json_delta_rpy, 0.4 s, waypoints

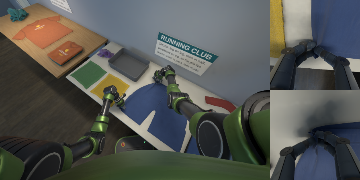R 664 -293 822, 0 1 -100, -68 -73 -1, 0, tips 0 -6 141, 12 10 145, -12 9 145. L 434 79 825, 1 0 -100, -67 -74 -1, 0, tips 0 5 141, 12 -6 144, -12 -7 144. Base. Camera 100 -8 1719, 48 -5 -88, -11 -99 0

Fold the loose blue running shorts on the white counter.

{"right": {"position": {"x": -7.0, "y": -7.5, "z": 34.8}, "rotation": {"roll": 2.2, "pitch": -2.0, "yaw": 0.0}, "thumb": {"thumb_x": 0.0, "thumb_y": 19.8, "thumb_z": -12.0}, "index": {"index_x": 0.0, "index_y": -20.9, "index_z": -11.2}, "middle": {"middle_x": 0.0, "middle_y": -21.0, "middle_z": -10.0}}, "left": {"position": {"x": -12.7, "y": -12.2, "z": 62.0}, "rotation": {"roll": 1.3, "pitch": -5.8, "yaw": 2.4}, "thumb": {"thumb_x": 0.0, "thumb_y": -21.7, "thumb_z": -13.9}, "index": {"index_x": 0.0, "index_y": 18.3, "index_z": -9.9}, "middle": {"middle_x": 0.0, "middle_y": 18.3, "middle_z": -9.9}}, "base": {"forward": -0.1, "left": 0.1, "turn_left": 0.0}}
